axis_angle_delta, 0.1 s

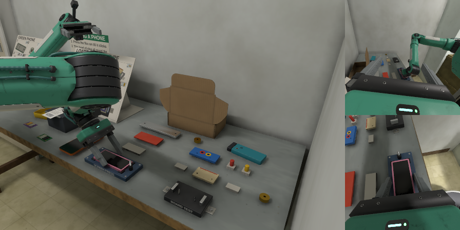R 538 -181 33, 25 -62 -75, -93 -38 0, 63. L 605 175 380, -1 -100 -8, -100 1 -2, 110. Camera 317 -842 517, 52 73 -44, 82 -57 1

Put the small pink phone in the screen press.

right position: 0.0 -0.1 0.0; rotation: -0.82 0.27 -0.51 0.1; gripper: 6.8
left position: 0.0 -0.1 0.0; rotation: 0.63 -0.77 -0.03 0.1
